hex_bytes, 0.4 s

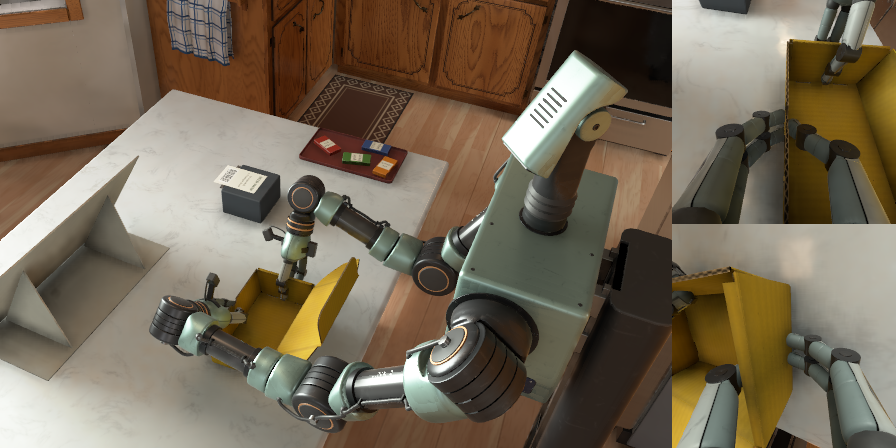R -60 1126 1006, -16 91 -38, 36 41 84, 6, tips 0 -13 145, 12 10 145, -12 10 145. L -169 1105 930, 34 66 67, 92 -8 -39, 0, tips 0 10 144, 12 -5 145, -12 -4 146. Base. Camera 2073, 3 67 74, 100 -4 0

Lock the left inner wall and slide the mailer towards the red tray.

7FC7FD8097F58067FAFFF80080080080080080080080080082580E8097FB812800FFF800800800800800800800800800800800800
